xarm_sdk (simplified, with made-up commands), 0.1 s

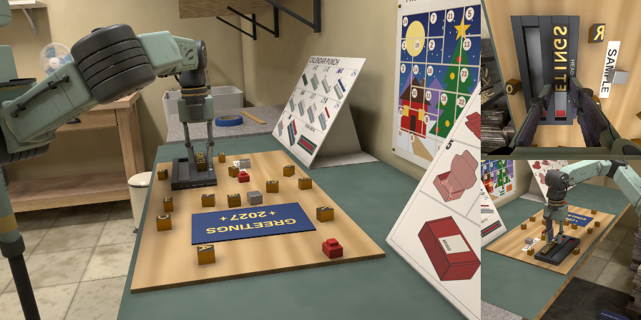R 603 123 917, 0 0 -100, 100 -1 0, 31. Camera 584 -831 1177, 12 95 -28, 99 -14 -7
arm.set_servo_cartesian([603.1, 122.7, 916.7, 179.9, -0.2, 89.7])
arm.set_gripper_position(220)

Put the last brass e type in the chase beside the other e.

arm.set_servo_cartesian([600.2, 114.2, 931.7, 179.9, -0.2, 86.2])
arm.set_gripper_position(241)
